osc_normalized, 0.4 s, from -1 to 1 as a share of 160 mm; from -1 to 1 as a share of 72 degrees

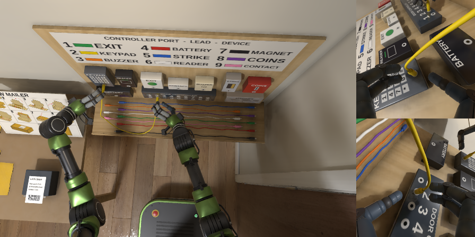R 717 91 120, 73 68 -4, -33 41 85, 48, tips 0 -33 130, 12 32 131, -12 32 131. L 719 307 259, 67 -74 -7, 34 40 -85, 48, tips 0 32 129, 12 -35 130, -12 -32 132. Base. Camera 393 -37 1268, 22 3 -98, 5 -100 -2

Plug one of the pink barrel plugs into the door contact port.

[-0.262, -0.059, 0.104, 0.000, 0.000, 0.000, 0.24, 0.000, 0.000, 0.000, 0.000, 0.000, 0.000, 0.000, 0.000, 0.000, -0.247, 0.066, 0.041, 0.000, 0.000, 0.000, 0.24, 0.000, 0.000, 0.000, 0.000, 0.008, 0.000, 0.000, 0.000, 0.000, 0.000, 0.000, 0.000]
